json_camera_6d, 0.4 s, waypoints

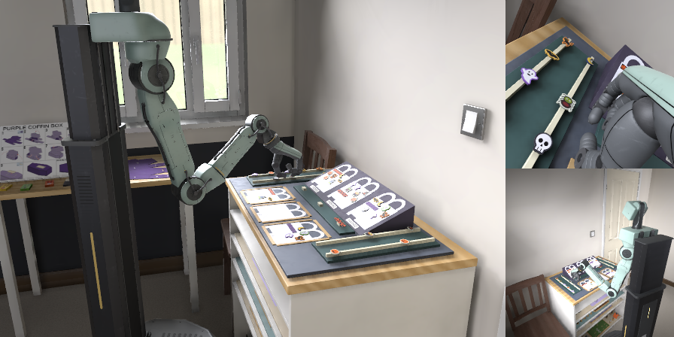R 141 37 1800, 5 95 30, 97 -12 21, 6, tips 22 38 128, 24 74 131, 8 52 89, -13 49 80. Base. Camera 619, -2 -95 -30
{"arm": {"position": [0.141, 0.037, 1.800], "rotation": [-0.238, -0.282, 0.930, 0.970, -0.115, 0.213], "gripper": 0.006, "thumb": [0.022, 0.038, 0.128], "index": [0.024, 0.074, 0.131], "middle": [0.008, 0.052, 0.089], "ring": [-0.013, 0.049, 0.080]}, "base": [0.000, 0.000, 0.000]}

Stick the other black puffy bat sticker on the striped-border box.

{"arm": {"position": [0.186, 0.006, 1.880], "rotation": [-0.251, -0.282, 0.926, 0.965, -0.143, 0.218], "gripper": 0.006, "thumb": [0.022, 0.039, 0.129], "index": [0.024, 0.074, 0.131], "middle": [0.008, 0.052, 0.089], "ring": [-0.013, 0.049, 0.080]}, "base": [0.000, 0.000, 0.000]}
